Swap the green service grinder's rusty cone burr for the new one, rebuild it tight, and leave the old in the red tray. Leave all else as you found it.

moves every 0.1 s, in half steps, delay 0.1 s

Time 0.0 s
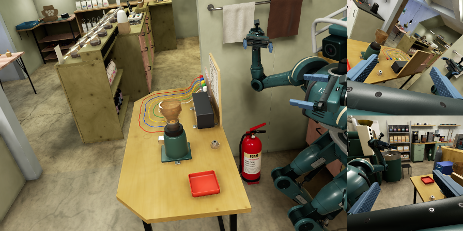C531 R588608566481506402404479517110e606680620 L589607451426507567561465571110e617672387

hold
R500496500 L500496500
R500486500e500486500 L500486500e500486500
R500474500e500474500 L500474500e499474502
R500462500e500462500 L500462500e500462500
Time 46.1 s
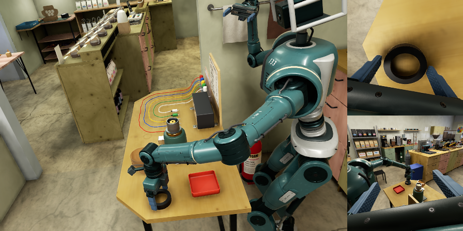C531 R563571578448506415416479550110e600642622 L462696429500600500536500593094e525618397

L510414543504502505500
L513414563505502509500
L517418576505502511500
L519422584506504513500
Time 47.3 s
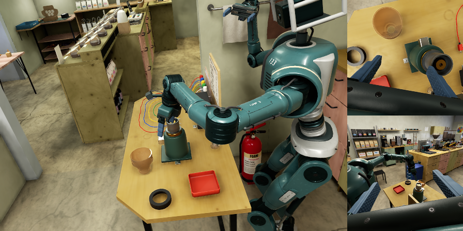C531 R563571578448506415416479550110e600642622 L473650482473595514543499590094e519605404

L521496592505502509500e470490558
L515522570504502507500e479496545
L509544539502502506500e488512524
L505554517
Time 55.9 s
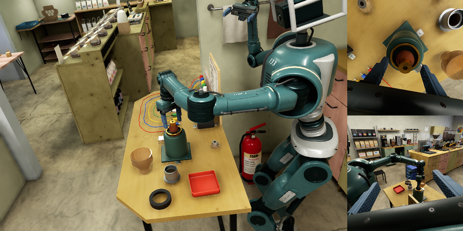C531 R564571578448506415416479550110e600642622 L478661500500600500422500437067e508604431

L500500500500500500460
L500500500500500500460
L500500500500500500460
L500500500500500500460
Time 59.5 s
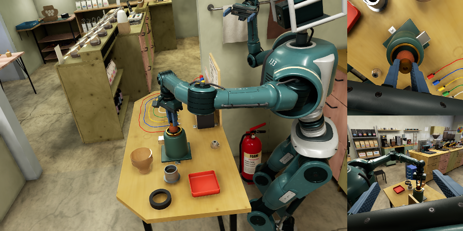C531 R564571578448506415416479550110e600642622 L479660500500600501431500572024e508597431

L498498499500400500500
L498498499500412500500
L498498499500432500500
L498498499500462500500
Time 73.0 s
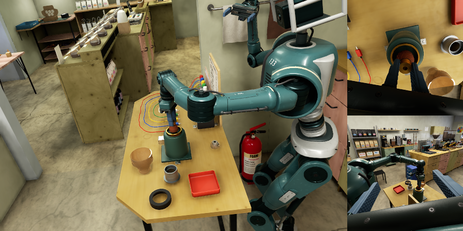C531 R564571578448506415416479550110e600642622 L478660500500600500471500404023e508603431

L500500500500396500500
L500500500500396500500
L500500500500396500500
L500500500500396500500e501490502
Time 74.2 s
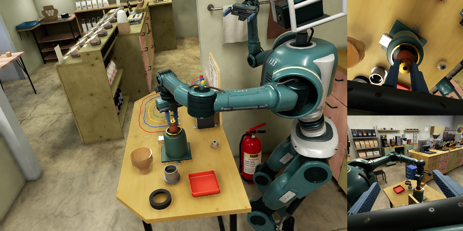C531 R564571578448506415416479550110e600642622 L478660500500600500589500546023e508600431

L499500502500396500500
L498500501500396500500
L498500501501396502500
L498500501500396500500
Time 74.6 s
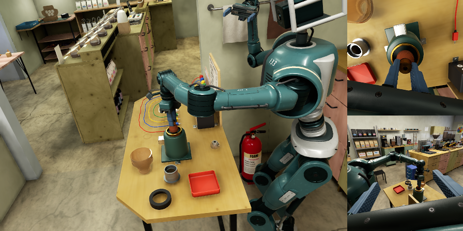C531 R564571578448506415416479550110e600642622 L479660500500600500521500598023e508599431

L498498501500396500500
L498498501500396500500e501486504
L498498501500396500500
L498498501500396500500
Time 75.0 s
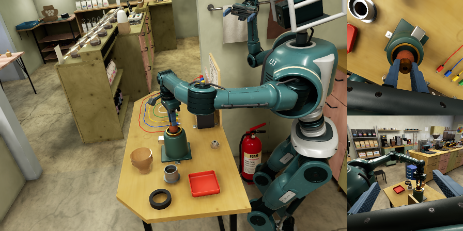C531 R564571578448506415416479550110e600642622 L479660500500600501454500589023e508597431

L498498501500396500500
L498498501500396500500
L498498501500406500500
L498498501500422500500
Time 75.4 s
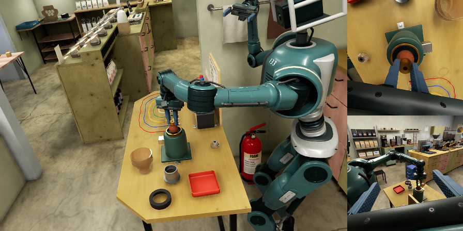C531 R564571578448506415416479550110e600642622 L478660500500600500405500532023e509596431

L498498501500448500500
L498498501500476500500
hold
hold
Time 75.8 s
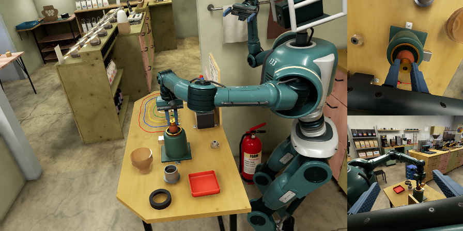C531 R564571578448506415416479550110e600642622 L478660500500600500400500501023e509595432

L498500501500502500510
hold
hold
hold
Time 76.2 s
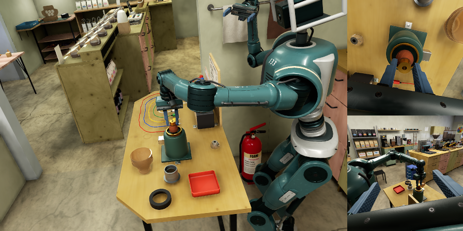C531 R563571578448506415416479550110e600642622 L478660500500600500400500501033e509595432

L502500499500506500500
L500500500500530500500e502494499
L500500500500558500500
L500500500500584500500
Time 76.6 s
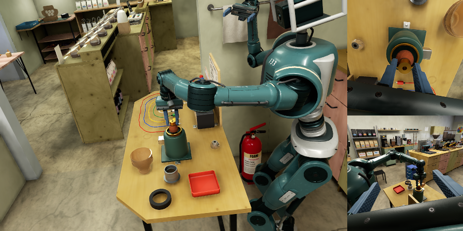C531 R563571578448506415416479550110e600642622 L478660500500600501403500523033e509595432

L501500498500600500500
L500500500500606500500
L500500500500606500500
L500500500500606500500
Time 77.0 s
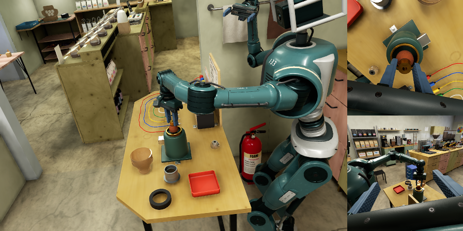C531 R563571578448506415416479550110e600642622 L478660500500600501438500579033e508597431

L500500500500606500500
L500500500501608502500e499502502
L500500500501606502500
L500500500500606500500
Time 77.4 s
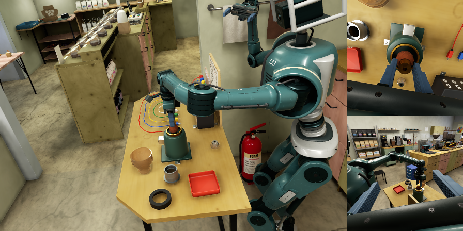C531 R563571578448506415416479550110e600642622 L478660500500600501514499599033e508598431

L500500500500606500500
L500500500500606500500
L500500500500604500500
L500500500500588500500
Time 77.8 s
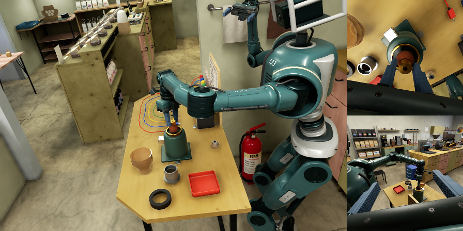C531 R564571578448506415416479550110e600642622 L478660500500600501585500552033e508600431

L500500500500568500500e501496498
L500500500500536500500
L500500500500512500500
hold
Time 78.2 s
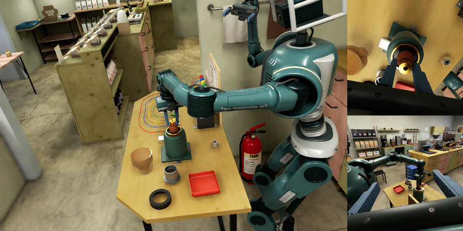C531 R564571578448506415416479550110e600642622 L478659500500600501597500523033e508600431

hold
L500500500500500500467
hold
hold
hold
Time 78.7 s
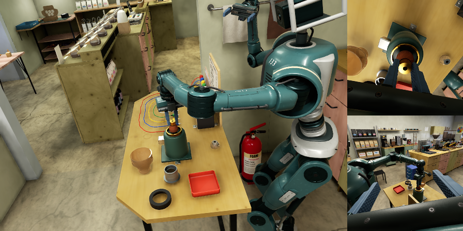C531 R564571578448506415416479550110e600642622 L478660500500600500598500522025e508600431

hold
hold
L498500501501492502500
L498500501501468502500
L498498501500442500500
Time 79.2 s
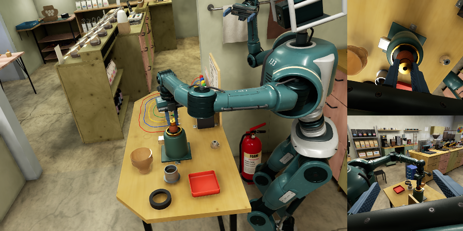C531 R564571578448506415416479550110e600642622 L478660500500600501597500524024e508600431

L498498501500418500500
L498498501500400500500
L498496501500394500500
L498496501500394500500
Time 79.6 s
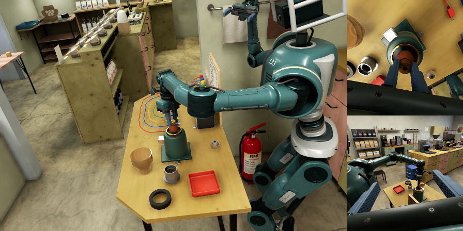C531 R564571578448506415416479550110e600642622 L478660500500600501568499573024e508600431

L498496501500394500500e501486504
L498494501500392500500
L498494501500392500500
L498494501500394500500
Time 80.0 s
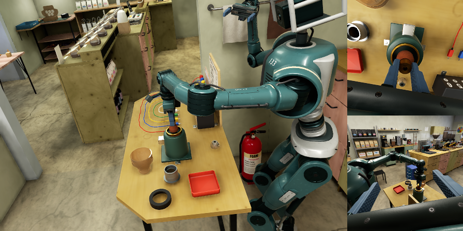C531 R564571578448506415416479550110e600642622 L478660500500600501495499600024e508598431

L498494501500394500500
L498494501500394500500
L499494502500392500500e502484506
L501498502500396500500
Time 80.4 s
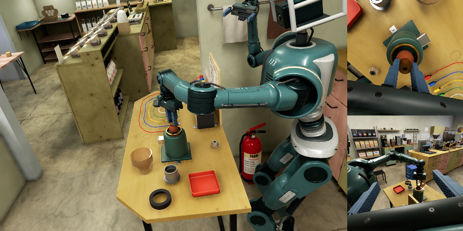C531 R564571578448506415416479550110e600642622 L478659500500600500419499558024e509596431

L500500500500412500500
L500500500502434499500
L500500500500462500500
hold
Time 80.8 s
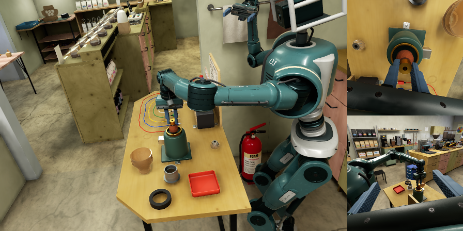C531 R564571578448506415416479550110e600642622 L478659500500600500400500507024e509595431

hold
L500496500
L500482500
L504470499502502499500
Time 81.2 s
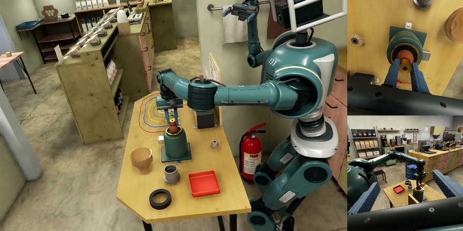C531 R563571578448506415416479550110e600642622 L478659500500600500400500501024e509594432

L516470489500508500500
L532482479500518500500
L553508465500534500500
L568534454500550500500
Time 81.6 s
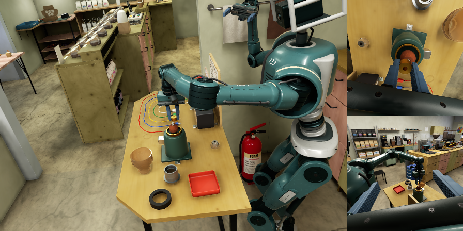C531 R563571578448506415416479550110e600642622 L482653498499600501400499508024e510592428

L577558450499564498500e519520439
L579572449499576498500
L574580453500582500500
L569586456498582501500
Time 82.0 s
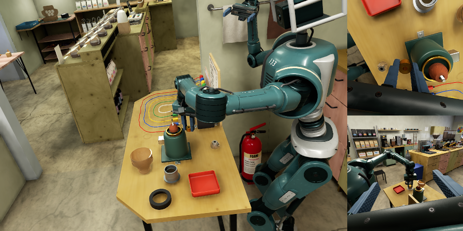C531 R563571578448506415416479550110e600642622 L498665487500600501415499552024e514597415

L562594460498578501500
L553598467499572498500e507536479
L537594475499558498500e500532494
L523584485500542500500e495532505
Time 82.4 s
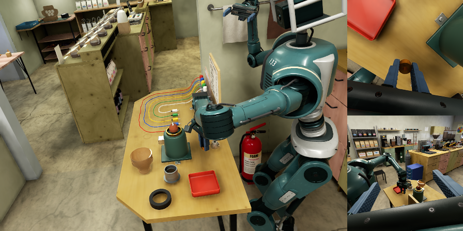C531 R563571578448506415416479550110e600642622 L513687478500600500463500593024e517607408

L511564493500524500500
L503540497500510500500
L500522500
L500514500
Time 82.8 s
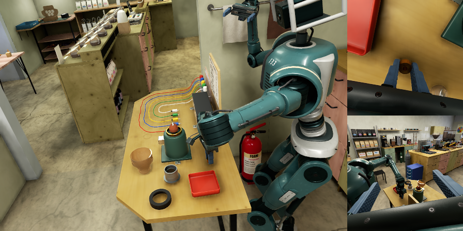C531 R563571578448506415416479550110e600642622 L515699477500600500478500598024e516611409

hold
L500504500
hold
hold
L500500500500500500500
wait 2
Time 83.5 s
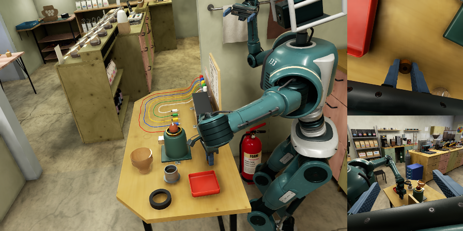C531 R563571578448506415416479550110e600642622 L515700477500600500479500598024e516612409

hold
L500500500500500500532
hold
hold
hold
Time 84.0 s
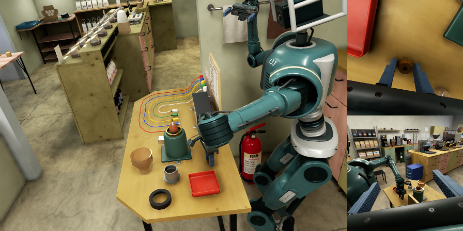C531 R563571578448506415416479550110e600642622 L515700477500600501479500598040e516612409

hold
hold
L498494501
L498480501
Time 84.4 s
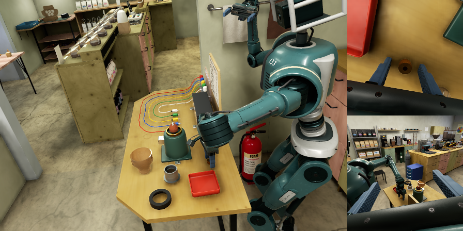C531 R563571578448506415416479550110e600642622 L515700477500600500479500598056e516612409

L498458501500498500500
L493430504500492500500
L482408511500486500500
L468400521500482500500e501454504
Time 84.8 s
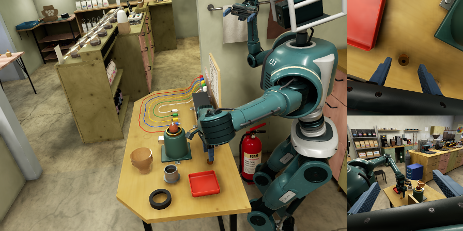C531 R564571578448506415416479550110e600642622 L513686478500600501473499596056e517606407

L455400531499478498500e493452521
L444406538499474498500
L437412542500472500500
L430420546500474500500
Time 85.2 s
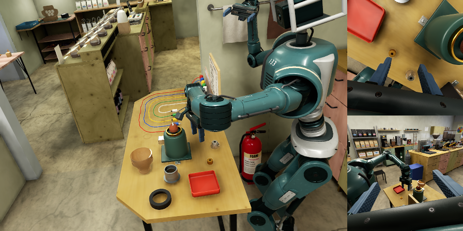C531 R563571578448506415416479550110e600642622 L503667484500600500458500591056e516599410

L424430550500474500500
L421444551500476500500
L424464548500480500500
L438496540500486500500
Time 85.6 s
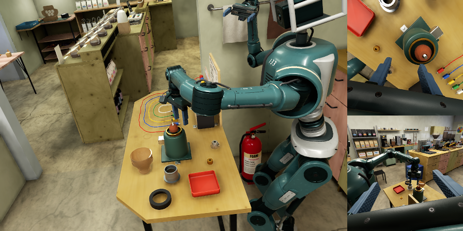C531 R563571578448506415416479550110e600642622 L484653496501600500440500580056e511593426

L457524526501490502500e488504541
L478546512
L493554504501498502500
L498554501
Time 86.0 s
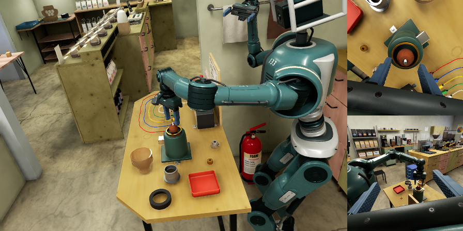C531 R564571578448506415416479550110e600642622 L479659500500600500437500577056e509594431

L500544500
L501530498
L501516498
L500506500
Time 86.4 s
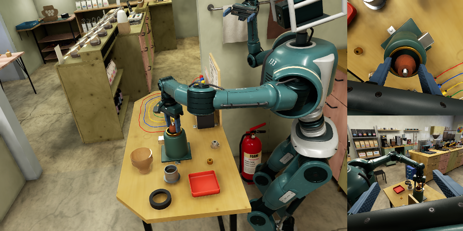C531 R563571578448506415416479550110e600642622 L479667500500600501437500577056e508598432

hold
hold
hold
L500500500500500500460
L500500500500500500460
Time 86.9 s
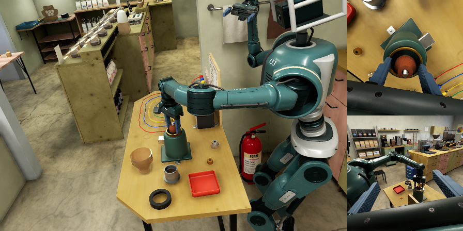C531 R563571578448506415416479550110e600642622 L479668500500600501437500577056e508599432

L500500500500500500460
L500500500500500500460
L500500500500500500490
L500500500500500500490
L500500500500510500490
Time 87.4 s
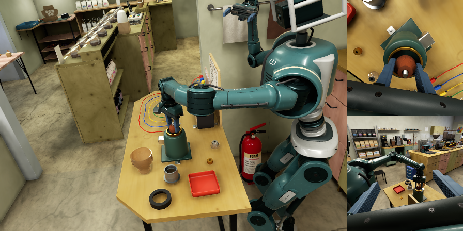C531 R563571578448506415416479550110e600642622 L479668500500600501437500577040e508599432

L500498500500536500500
L500496500500566500500
L500494500500590500500
L500492500500602500500
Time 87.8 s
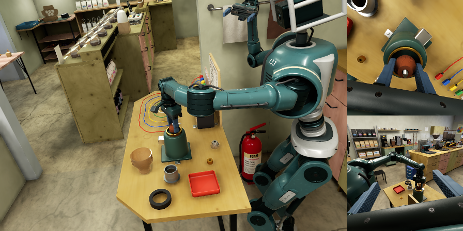C531 R563571578448506415416479550110e600642622 L479668500500600501467500594040e508600432

L500492500500608500500
L500492500501610502500e500498500
L498492501501608502500e500496500
L500490500500608500500
